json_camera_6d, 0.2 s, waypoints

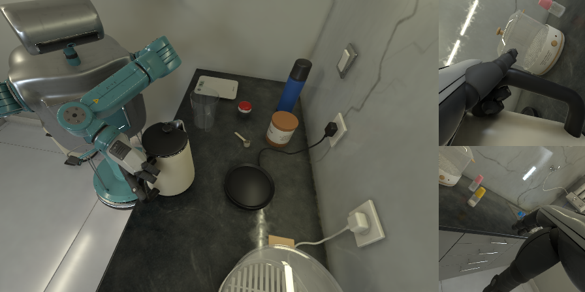R -550 103 367, 13 82 55, 58 39 -72, 96, tips 15 -12 123, 21 106 124, 4 106 125. L -165 81 531, 45 51 73, -72 -28 64, 0, tips 66 -96 78, 22 -46 74, 6 -36 69. Camera 1498, 8 -64 -77
{"right": {"position": [-0.550, 0.103, 0.367], "rotation": [0.807, -0.412, 0.423, 0.576, 0.393, -0.717], "gripper": 0.096, "thumb": [0.015, -0.012, 0.123], "index": [0.021, 0.106, 0.124], "middle": [0.004, 0.106, 0.125]}, "left": {"position": [-0.165, 0.081, 0.531], "rotation": [-0.528, 0.815, -0.240, -0.718, -0.278, 0.638], "gripper": 0.000, "thumb": [0.066, -0.096, 0.078], "index": [0.022, -0.046, 0.074], "middle": [0.006, -0.036, 0.069]}}

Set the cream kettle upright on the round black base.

{"right": {"position": [-0.550, 0.103, 0.368], "rotation": [0.810, -0.408, 0.422, 0.574, 0.402, -0.714], "gripper": 0.096, "thumb": [0.015, -0.012, 0.123], "index": [0.021, 0.106, 0.124], "middle": [0.004, 0.106, 0.125]}, "left": {"position": [-0.162, 0.078, 0.529], "rotation": [-0.527, 0.822, -0.216, -0.716, -0.293, 0.634], "gripper": 0.000, "thumb": [0.064, -0.096, 0.079], "index": [0.022, -0.046, 0.070], "middle": [0.005, -0.038, 0.061]}}
